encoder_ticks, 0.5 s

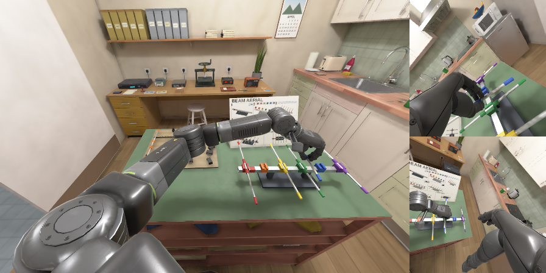R joints 131 28 -72 81 -92 109 -127, 445 -131 519, 0 0 -100, 100 0 0, 96, tips 15 -12 123, 21 106 124, 4 106 125, -13 107 122, -28 104 102. L joints 78 21 -68 76 76 -50 -10, 612 -25 161, 22 -18 -96, -51 82 -27, 5, tips 14 -36 125, 24 -56 125, 6 -58 126, -10 -43 56, -22 -42 51. Torso joints 311. Base. Head 38 36. Camera 76 54 556, 62 50 -61, 62 -79 -2
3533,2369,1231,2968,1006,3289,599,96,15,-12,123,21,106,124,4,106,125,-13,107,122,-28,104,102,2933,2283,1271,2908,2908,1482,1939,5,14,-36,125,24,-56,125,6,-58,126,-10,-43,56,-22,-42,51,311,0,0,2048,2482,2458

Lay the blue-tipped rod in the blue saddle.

3532,2369,1231,2971,1007,3289,600,96,15,-12,123,21,106,124,4,106,125,-13,107,122,-28,104,102,2930,2113,1209,2734,2770,1612,1960,0,16,-55,118,22,-47,123,6,-47,122,-10,-43,56,-21,-41,52,311,0,0,2048,2481,2458
